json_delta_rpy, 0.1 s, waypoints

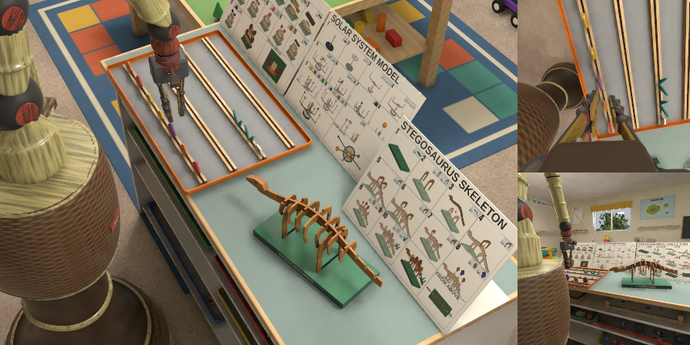R 284 327 127, 1 0 -100, 88 47 1, 20. Camera 743 -1068 1466, -11 67 -74, 99 16 -1

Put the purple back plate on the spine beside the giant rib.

{"arm": {"position": {"x": -19.4, "y": 15.4, "z": -15.6}, "rotation": {"roll": 0.2, "pitch": 0.5, "yaw": 8.8}}}
